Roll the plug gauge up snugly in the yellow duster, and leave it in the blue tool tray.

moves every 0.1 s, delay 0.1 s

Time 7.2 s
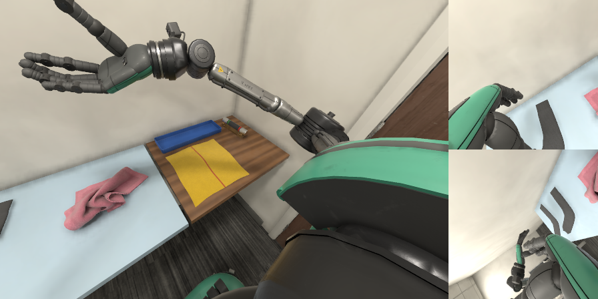C541 R438507319433437461433574497096t515488623i521606624m504606625r487607622l472604602e564551332 L370541275500600501566500425096t515512623i521394624m504394625r488393622l472396602e388549192 E459537

R517485567425508513500
R523498568424507515500
R526513566424506517500e510515490
R529528562426506519500e510514490
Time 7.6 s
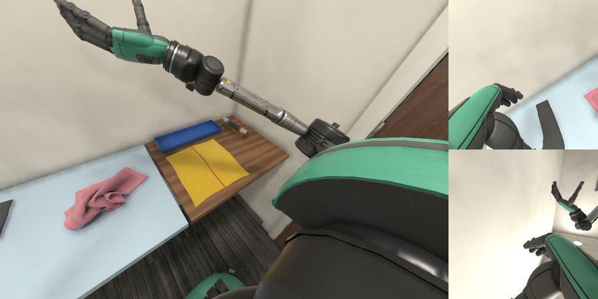C541 R446503351447432551419522446096t515488623i521606624m504606625r487607622l472604602e568557329 L370541275500600501566500425096t515512623i521394624m504394625r487393622l472396602e388549192 E459537

R531541556428508520500
R532554548430510520500
R534559539434513520500e510509490
R537560531439516520500e511504492
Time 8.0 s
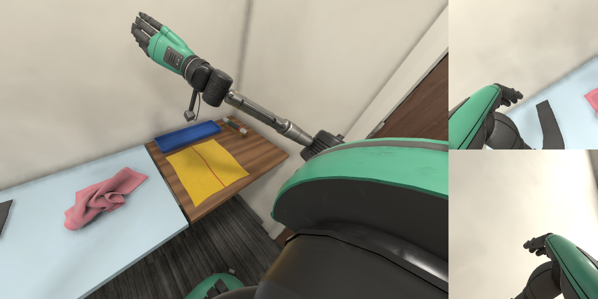C541 R460524376468504595418449474096t515488623i521606624m504606625r487607622l472604602e573563325 L370542275500600501566500425096t515512623i521394624m504394625r488393622l472396602e388549192 E459537

R541555523445520519500e511502493
R543551517450523518500e509501494
R543543512456525516500e508499495
R542537506461526514500e507497497
